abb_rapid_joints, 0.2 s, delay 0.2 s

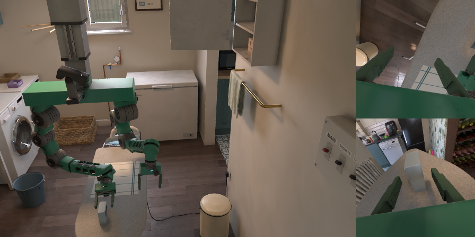R joints -64 -23 32 85 84 77 58, 403 107 938, 98 1 -21, 1 -100 0, 73. L joints 26 -57 81 93 130 146 -73, 315 355 973, 13 -9 -99, 14 -98 11, 104. Torso joints 316. Base. Camera 1606 408 2047, -89 8 -45, 10 100 -2
T_ROB_R: MoveAbsJ [-63.9,-22.9,32.2,85.2,83.9,76.5,57.7], vmax, fine, tool0;
T_ROB_R: g_MoveTo 73.5;
T_ROB_L: MoveAbsJ [26.4,-57.3,81.0,92.8,130.0,146.2,-73.4], vmax, fine, tool0;
T_ROB_L: g_MoveTo 104.0;
Set_torso [316.3];
Set_base [0.0,0.0,0.0];

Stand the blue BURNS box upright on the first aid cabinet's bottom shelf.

T_ROB_R: MoveAbsJ [-58.4,-17.8,30.9,80.5,86.9,69.7,59.5], vmax, fine, tool0;
T_ROB_R: g_MoveTo 62.5;
T_ROB_L: MoveAbsJ [26.5,-57.4,81.0,92.8,129.9,146.3,-73.4], vmax, fine, tool0;
